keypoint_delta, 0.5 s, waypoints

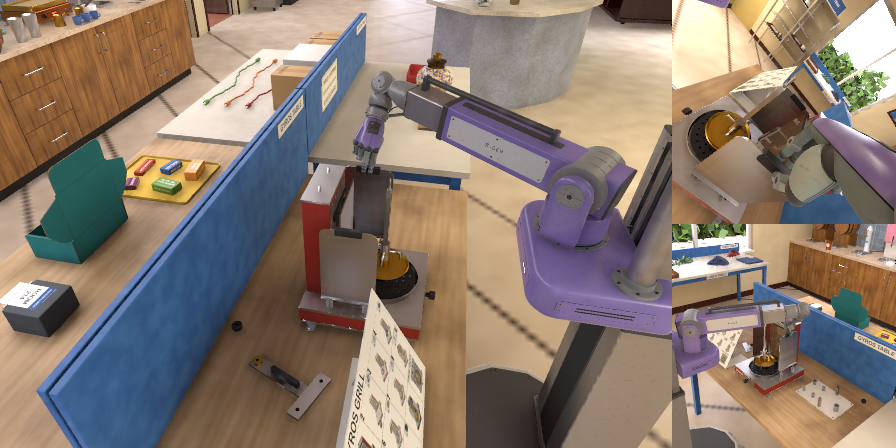R 88 648 1162, -17 98 4, -23 0 -97, 7, tips 14 36 122, 24 58 122, 5 58 123, -8 28 64, -17 31 56. Base. Camera 1021, 0 59 81, 100 1 0

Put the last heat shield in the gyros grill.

R500507499498500494501500507t502523489i498488496m500488494r500500499l501500501 B500500500
